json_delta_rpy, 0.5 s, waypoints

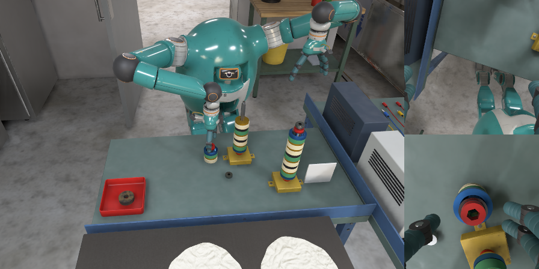R 382 -189 97, -1 0 -100, -89 46 0, 71, tips 0 -45 146, 12 44 147, -12 43 147. L 380 216 323, 1 0 -100, 2 -100 0, 126, tips 0 75 145, 12 -74 146, -12 -74 146. Base. Camera 1254 -534 913, -73 26 -64, 34 94 -1

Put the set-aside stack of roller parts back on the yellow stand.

{"right": {"position": {"x": -1.2, "y": 0.6, "z": -40.7}, "grip": 0.51, "thumb": {"thumb_x": 0.0, "thumb_y": 4.0, "thumb_z": 0.0}, "index": {"index_x": 0.0, "index_y": -3.0, "index_z": 0.0}, "middle": {"middle_x": 0.0, "middle_y": -3.0, "middle_z": 0.0}}, "left": {"position": {"x": 0.3, "y": -0.3, "z": -0.2}, "thumb": {"thumb_x": 0.0, "thumb_y": -0.1, "thumb_z": -0.2}, "index": {"index_x": 0.0, "index_y": 0.0, "index_z": 0.3}, "middle": {"middle_x": 0.0, "middle_y": 0.0, "middle_z": 0.3}}}
